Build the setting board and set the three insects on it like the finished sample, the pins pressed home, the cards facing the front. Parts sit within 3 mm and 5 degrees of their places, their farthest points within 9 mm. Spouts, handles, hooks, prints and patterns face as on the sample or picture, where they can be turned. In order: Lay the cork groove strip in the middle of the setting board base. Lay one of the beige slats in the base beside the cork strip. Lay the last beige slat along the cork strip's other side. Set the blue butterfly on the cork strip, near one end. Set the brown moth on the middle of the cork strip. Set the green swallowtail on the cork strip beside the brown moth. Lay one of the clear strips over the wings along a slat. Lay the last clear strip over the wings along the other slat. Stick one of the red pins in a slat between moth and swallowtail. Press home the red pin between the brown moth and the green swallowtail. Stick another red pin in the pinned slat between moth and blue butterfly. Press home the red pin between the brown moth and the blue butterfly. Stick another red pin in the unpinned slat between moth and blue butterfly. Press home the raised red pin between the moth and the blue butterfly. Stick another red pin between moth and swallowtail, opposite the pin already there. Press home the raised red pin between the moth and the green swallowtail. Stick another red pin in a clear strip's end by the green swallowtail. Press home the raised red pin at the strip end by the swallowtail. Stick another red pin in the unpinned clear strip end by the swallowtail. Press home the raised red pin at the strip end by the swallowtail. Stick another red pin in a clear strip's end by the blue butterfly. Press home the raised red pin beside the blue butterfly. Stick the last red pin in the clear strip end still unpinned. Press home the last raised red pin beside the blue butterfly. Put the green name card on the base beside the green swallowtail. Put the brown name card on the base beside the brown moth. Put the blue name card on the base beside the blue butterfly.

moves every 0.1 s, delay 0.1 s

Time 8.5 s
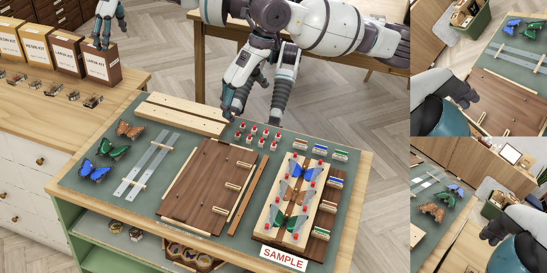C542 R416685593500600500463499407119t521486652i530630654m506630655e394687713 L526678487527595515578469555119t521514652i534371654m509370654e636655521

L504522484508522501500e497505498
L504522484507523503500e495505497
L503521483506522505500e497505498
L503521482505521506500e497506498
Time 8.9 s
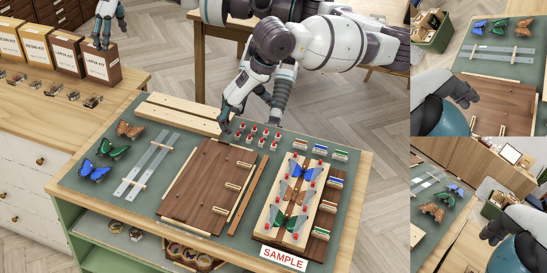C542 R416685593500600500463499407119t521486652i530630654m506630655e394687713 L528687481531594516591466523119t521514652i534371654m509370654e634657520

L503519480504520508500e497506498
L504520480503519509500e497504498
L504518479502518509500e497503499
L503516480501517510500e497504499
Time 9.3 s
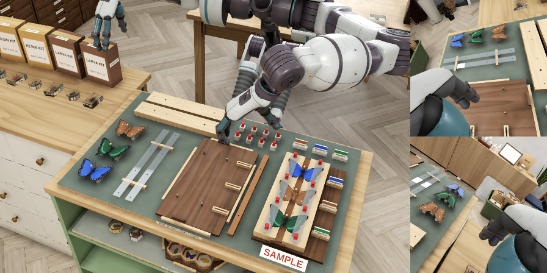C542 R416685592500600500463499407119t521486652i530630654m506630655e394687713 L529695472524596513597476495119t521514652i534371654m509370654e633659520

L502516480500515510500e497505499
L503515480498513510500e499505499
L503513480497511510500e499504499
L503512482497510510500e499503499
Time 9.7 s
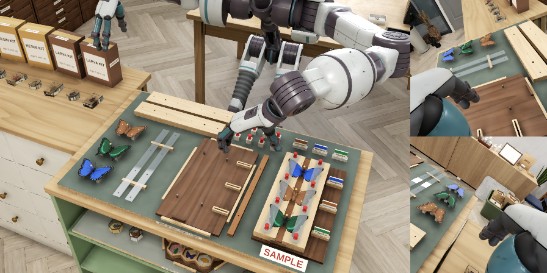C542 R416685592500600500463499407119t521486652i530630654m506630655e394687713 L529701464513599508596490475119t521514652i534371654m509370654e631661519

L502510483497508508500e498504499
L502508485497507507500e497502499
L501506488497506506500e499502500
L502505490498504505500e500503500
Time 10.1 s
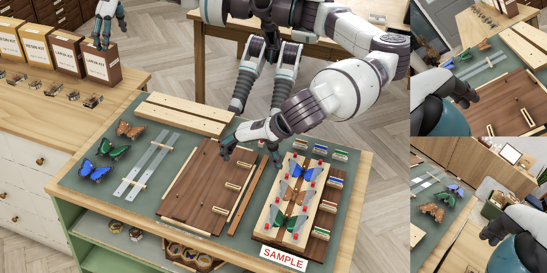C542 R416685592500600500463499407119t521486652i530630654m506630655e394687713 L529705457502600504593500464119t521514652i534371654m509370654e631662519

L501503492498503504500e499500500
L501503495
L500501498499501501500
hold
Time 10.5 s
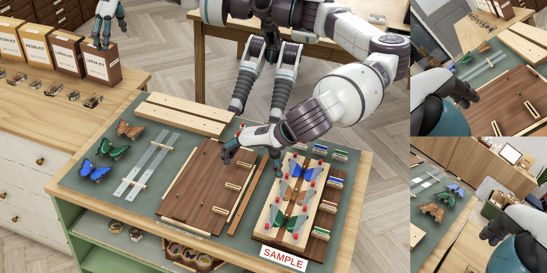C542 R416685592500600500463499407119t521486652i530630654m506630655e394687713 L530707454497600502592504460119t521514652i534371654m509370654e630662518

hold
hold
L499505499t500497501i500506501m500503500
L499510499t500494501i500510501m500507500
L499514499t500490501i500512500m500510500
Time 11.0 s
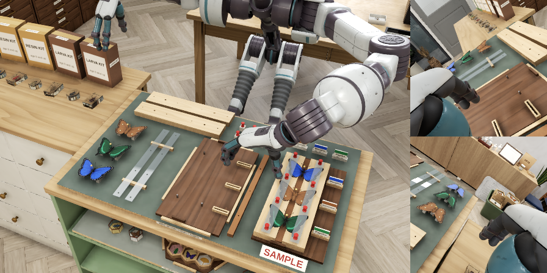C542 R416685593500600500463499407119t521486652i530630654m506630655e394687713 L529709454497600501592504460116t522511653i533377655m509373654e630663518

L500514500t500489501i500511500m500511500
L500515500t500489500i500510500m500511500
L500514500t500489500i500510500m500511500
L500514500t500489500i500511500m500511500e502505500
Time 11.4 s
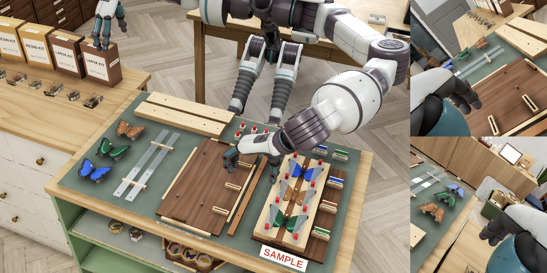C542 R416685593500600500463499407119t521486652i530630654m506630655e394687713 L529714454497600502592504460088t522497653i533390655m509386654e631666518

L500515500t500489500i500511500m500511500e501502500
L500515500t500489500i500511500m500511500e501503500
L500514500t500490500i500511500m500512500
L500515500t500491500i500511500m500512500
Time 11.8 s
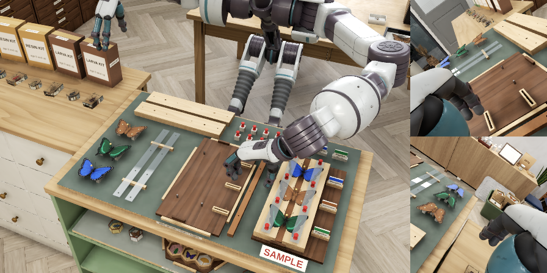C542 R416685593500600500463500407119t521486652i530630654m506630655e394687713 L529721454497600502592503460062t522484653i533404655m509400655e631668518

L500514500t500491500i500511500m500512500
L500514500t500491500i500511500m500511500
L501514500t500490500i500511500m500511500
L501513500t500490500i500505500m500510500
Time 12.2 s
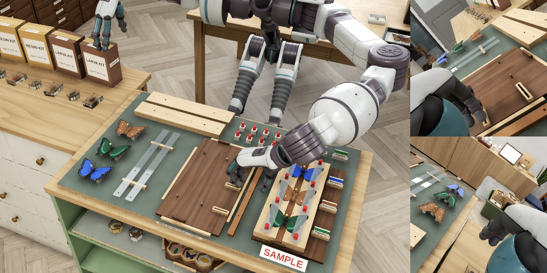C542 R416685593500600500463499407119t521486652i530630654m506630655e394687713 L529726454497600502592504460037t522474654i533417655m509415655e631671517

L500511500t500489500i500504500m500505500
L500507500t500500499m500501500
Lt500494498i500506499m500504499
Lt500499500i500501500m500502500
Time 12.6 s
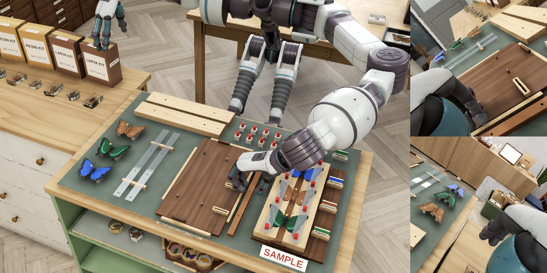C542 R416685592500600500463499407119t521486652i530630654m506630655e394687713 L529729454497600501592504460026t522467653i533422655m509420654e632673517

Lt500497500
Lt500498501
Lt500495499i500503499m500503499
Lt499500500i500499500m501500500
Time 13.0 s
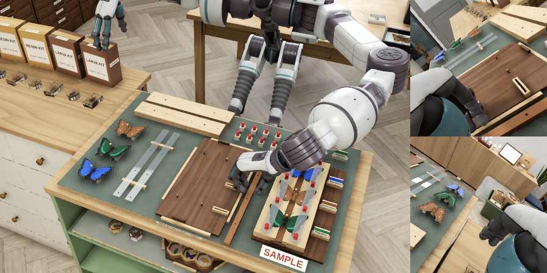C542 R416685593500600500463499407119t521486652i530630654m506630655e394687713 L529729454497600501592504460020t522463653i533423655m509422654e632673517

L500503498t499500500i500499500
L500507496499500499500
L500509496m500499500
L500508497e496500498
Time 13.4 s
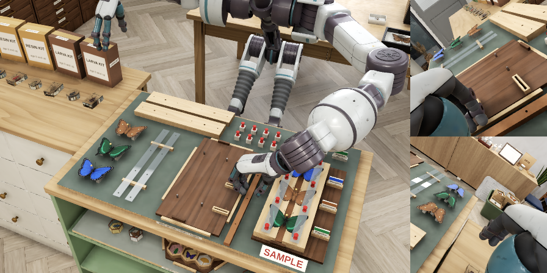C542 R416685593500600500463499407119t521486652i530630654m506630655e394687713 L529732452498600501592503460021t521463653i533422654m510422654e631674517

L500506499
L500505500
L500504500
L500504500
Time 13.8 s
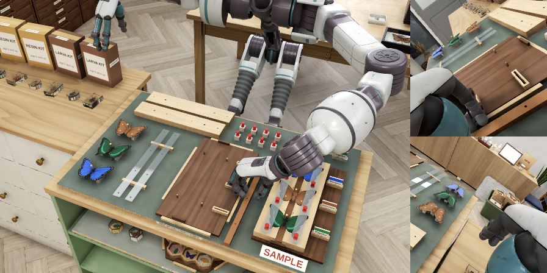C542 R416685593500600500463499407119t521486652i530630654m506630655e394687713 L529734452498600501592503460021t521463653i533422655m509422654e630674517

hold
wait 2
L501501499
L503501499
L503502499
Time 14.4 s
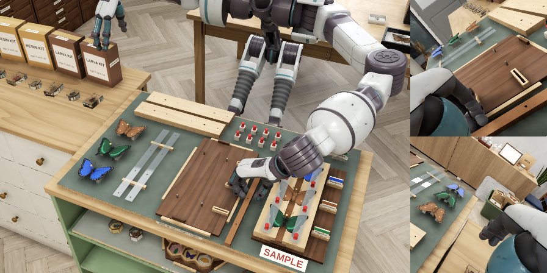C542 R416685593500600500463499407119t521486652i530630654m506630655e394687713 L530734452497600501592503460021t521463653i533422654m509422654e631675517

L503502499
L502502499
L501503499
L500503499
